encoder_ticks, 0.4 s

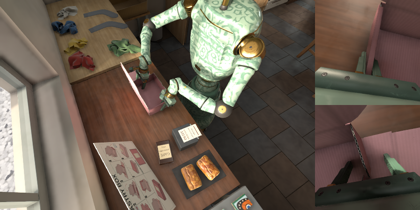R joints 68 36 -83 96 73 -86 89, 533 -168 17, 32 0 -95, 0 -100 0, 84. L joints 55 28 -76 105 53 -99 102, 507 97 24, 51 0 -86, -1 -100 -1, 10. Torso joints 305. Base. Camera 762 554 950, -23 -45 -86, -86 50 -4
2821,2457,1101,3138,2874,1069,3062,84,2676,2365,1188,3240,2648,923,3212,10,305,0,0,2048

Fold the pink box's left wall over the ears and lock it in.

2815,2454,1099,3128,2872,1078,3053,84,2671,2376,1191,3255,2630,937,3216,7,304,0,0,2047
